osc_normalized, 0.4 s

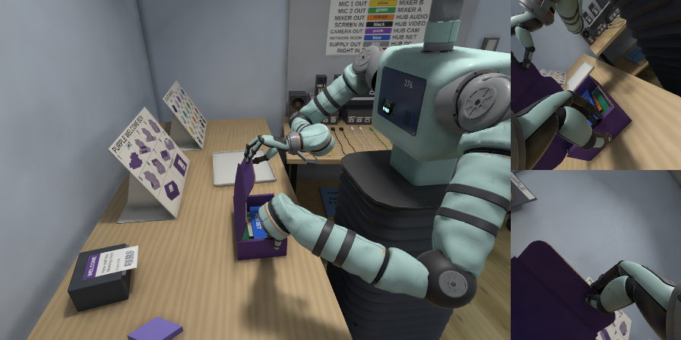R 461 -32 235, 75 1 -66, 66 0 75, 0, tips 13 33 103, 18 43 105, 4 44 104. L 411 121 77, 1 -9 -100, -2 100 -10, 27, tips 12 -19 105, 17 -59 105, 3 -58 106. Base. Camera 509 669 590, -8 -87 -48, -99 10 -2

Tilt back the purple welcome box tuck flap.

[0.098, 0.008, -0.143, 0.006, -0.499, 0.014, 1.00, 0.000, 0.000, 0.000, 0.000, -0.011, -0.006, 0.000, 0.000, 0.000, 0.000, 0.000, -0.001, 0.000, 0.000, 0.000, 0.28, 0.000, 0.000, 0.000, 0.000, 0.000, 0.000, 0.000, 0.000, 0.000, 0.000, 0.000, 0.000]
